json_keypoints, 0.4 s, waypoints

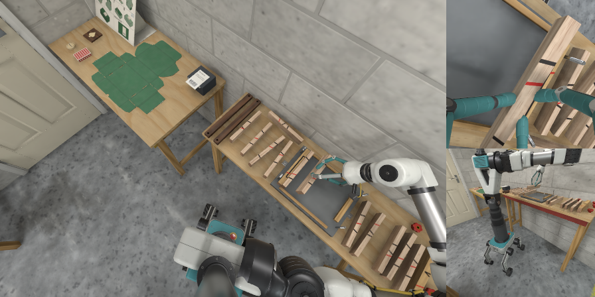R 440 -280 951, 10 39 -91, 40 83 40, 25, tips 0 -12 199, 18 13 199, -18 13 200. Base. Head 20 69. Camera 108 9 1784, 34 13 -93, 34 -94 -1
{"arm": {"points": [427.9, -326.9, 1061.0, 431.4, -298.7, 942.3, 449.2, -261.5, 960.1], "thumb": [0.0, -12.0, 198.9], "index": [18.1, 12.9, 199.4], "middle": [-18.3, 12.9, 199.8]}, "base": [0.0, 0.0, 0.000], "head": [0.342, 1.197]}

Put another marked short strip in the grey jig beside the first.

{"arm": {"points": [431.6, -312.0, 1020.2, 439.1, -275.9, 905.0, 450.9, -251.2, 917.4], "thumb": [0.0, 17.4, 186.6], "index": [9.4, -10.1, 192.8], "middle": [-9.1, -10.3, 193.5]}, "base": [0.0, 0.2, 0.000]}
